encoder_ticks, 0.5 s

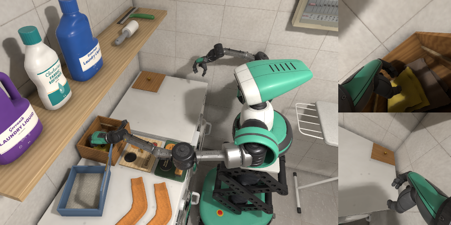R joints 115 98 -76 134 75 -94 59, 399 -379 195, 0 0 -100, 89 -46 0, 41, tips 15 19 124, 24 75 125, 6 75 126, -10 40 66, -21 39 60. L joints 93 21 -85 36 61 -31 28, 832 232 48, 34 -1 -94, -94 0 -34, 30, tips 15 -24 125, 23 -69 125, 6 -69 125, -10 -40 66, -22 -40 58. Torso joints 196. Base. Camera 243 861 1043, 20 -69 -70, -96 -28 0
3353,3166,1184,3577,2903,980,2725,41,15,19,124,24,75,125,6,75,126,-10,40,66,-21,39,60,3104,2292,1084,2455,2744,1694,2362,30,15,-24,125,23,-69,125,6,-69,125,-10,-40,66,-22,-40,58,196,0,0,2048

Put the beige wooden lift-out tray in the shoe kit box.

3353,3166,1184,3577,2903,980,2725,41,15,19,124,24,76,125,6,75,126,-10,40,66,-21,39,60,3112,2303,1085,2476,2737,1681,2372,29,15,-24,125,23,-69,125,6,-69,125,-10,-40,66,-21,-39,59,196,0,0,2048
